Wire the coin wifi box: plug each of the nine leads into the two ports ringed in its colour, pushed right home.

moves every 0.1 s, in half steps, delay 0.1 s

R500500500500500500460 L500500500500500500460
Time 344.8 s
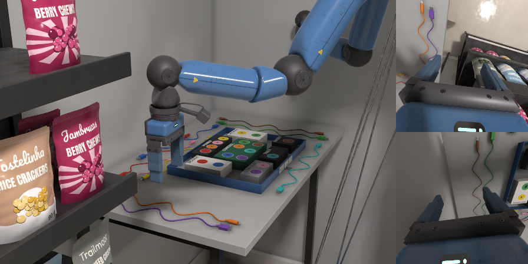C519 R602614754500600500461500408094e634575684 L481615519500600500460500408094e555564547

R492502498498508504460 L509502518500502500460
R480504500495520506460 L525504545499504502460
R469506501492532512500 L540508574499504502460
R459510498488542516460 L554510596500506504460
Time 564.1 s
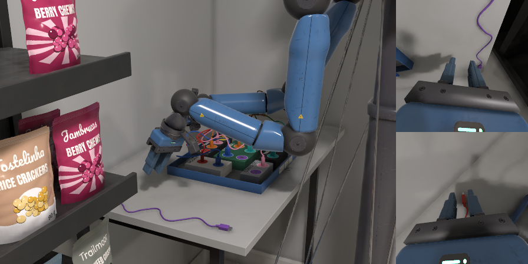C519 R484652715471558576593500536029e580604666 L464644588458590508434476429032e565611569

hold
hold
hold
R497518505
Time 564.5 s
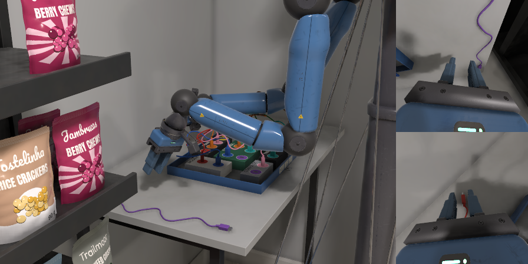C519 R485652716471558576593500536029e581604666 L464644588458590508434476429032e565611569

R495536511500498500500
R495540511
R497536507
R499522502
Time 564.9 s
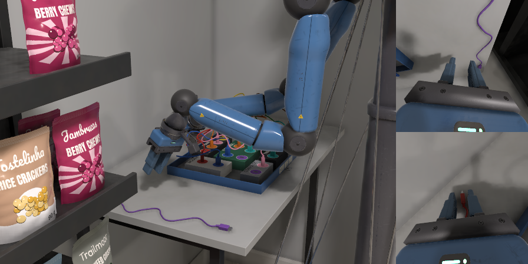C519 R484659717470558576593500537029e578603667 L464644588458590508434476429032e565611569

hold
hold
hold
R500502500
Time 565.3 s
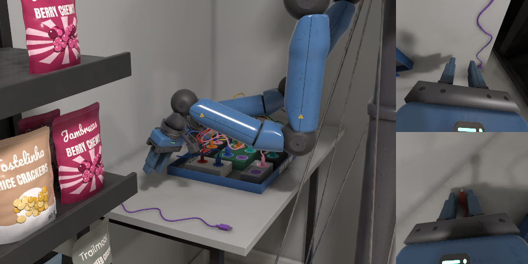C519 R483661718470558575593500537029e577603667 L464644588458590508434476429032e565611569

R500504500500502500471
hold
R501500498
hold
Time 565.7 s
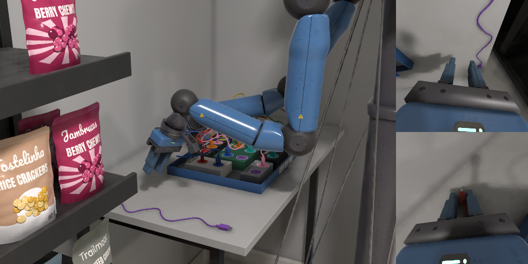C519 R483661718471558576593500536027e577602667 L464644588458590508434476429032e565611569

hold
hold
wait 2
R500496500 L500494500
R500482500e502484501 L500482500e500484500
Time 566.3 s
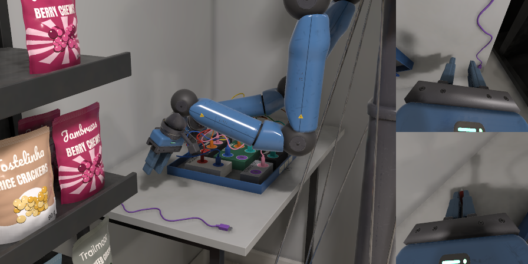C519 R484661717471558576593500536011e577603667 L464644588458590508434476429032e565611569

R500466500e500466500 L500466500e502466501
R500454500e502458501 L500454500e500458500
R502450501e504460500 L502450501e500460500
R502452501e504462500 L502454501e500460500
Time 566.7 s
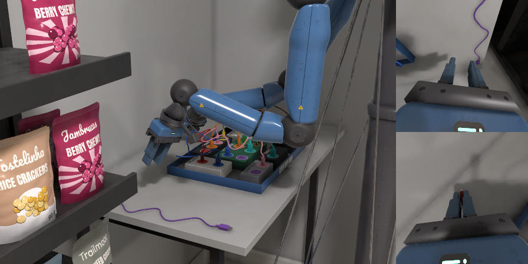C519 R483655717471558576593500536011e577597667 L464637588457590508434475429032e565605569

R500460500e500460500 L500462500e500460500
R498462499e498460499 L500464500e502460501
R498466499e497460501 L500468500e504460500
R500482500e496468500 L500482500e504470500
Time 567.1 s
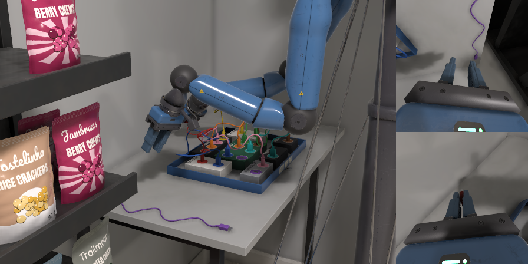C519 R484645717471558576593500536011e577588667 L464627588457590508434475429032e564596569

hold
hold
hold
hold
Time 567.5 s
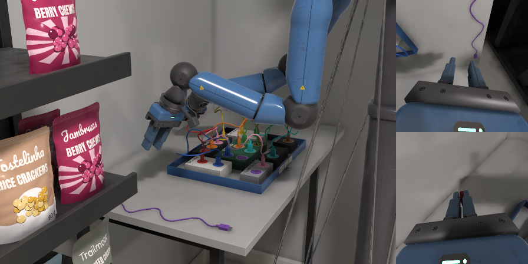C519 R483643717471558576593500536011e577584667 L464625588458590508434476429032e565593569

R498482490492502498500
R496460480484502497500
R496438471474500494500
R497424463466498493500
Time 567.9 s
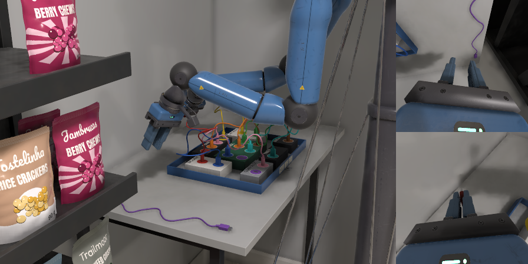C519 R483637714472565570593501536011e577584667 L464625588458590508434476429032e565593569

R500416449460496492500
R501416432455492492500
R505426414452490493500
R508436402451488492500
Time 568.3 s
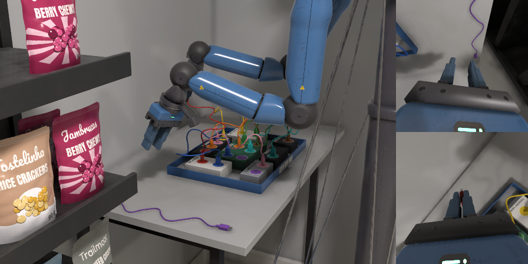C519 R483619701473585545592508539011e577584668 L464625588458590508434476429032e565593569

R512444395451486492500
R514450394451486492500
R519458394449486491500
R524470397450484490500
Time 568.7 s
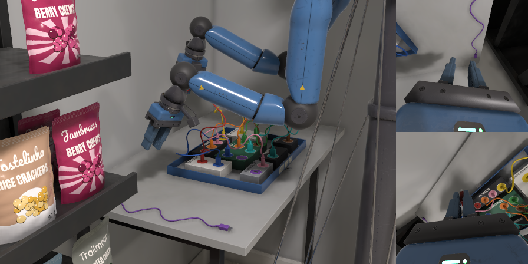C519 R486607678475597508588519543011e574582668 L464625588458590508434476429032e565593569

R535504411450484483500
R544542430453484478500
R544578454462486469500
R540598477470488461500
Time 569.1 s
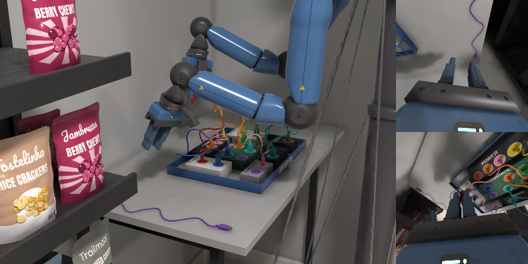C519 R493609662487596475586524546011e574583668 L464625588458590508434476429032e565593569

R528598491477488460500 L500500500
R521592499479490464500
R521580499482492467500
R522570499486494473500
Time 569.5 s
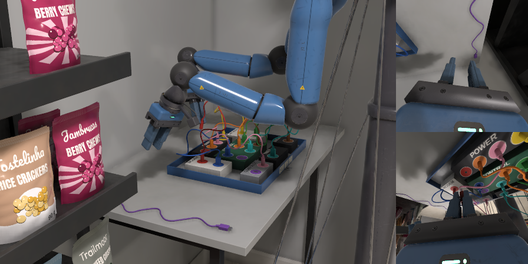C519 R500633658521586454586506551011e568579672 L464625588458590508434476429032e565593569

R517556501492496485500
R509544500496498494500
R503528499
hold
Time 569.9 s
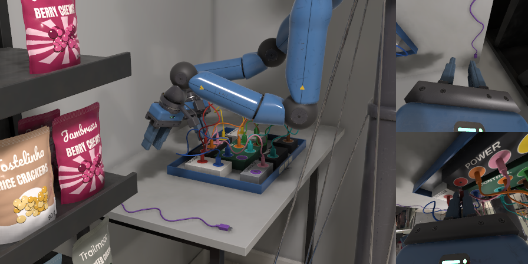C519 R503644658531581450585500553011e560573674 L464625588458590508434476429032e565593569

R500500500
hold
hold
hold
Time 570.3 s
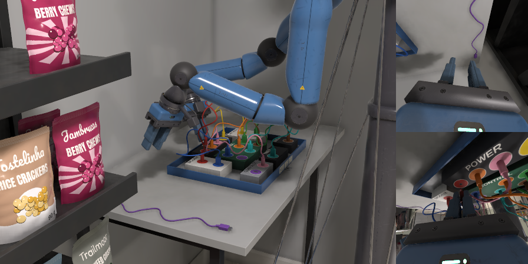C519 R503645658531581450585500553011e560573674 L464625588458590508434476429032e565593569

hold
hold
hold
hold
R500512500
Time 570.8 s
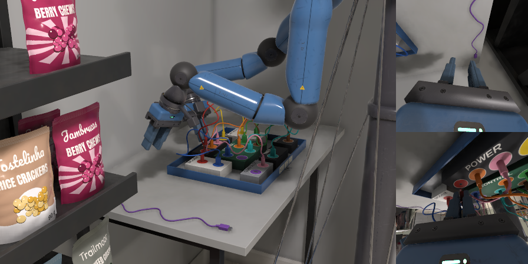C519 R503645658531581450585500553011e560573674 L464625588458590508434476429032e565593569

R499524502502502501500
R499520502
R500514500502500501500
R500512500
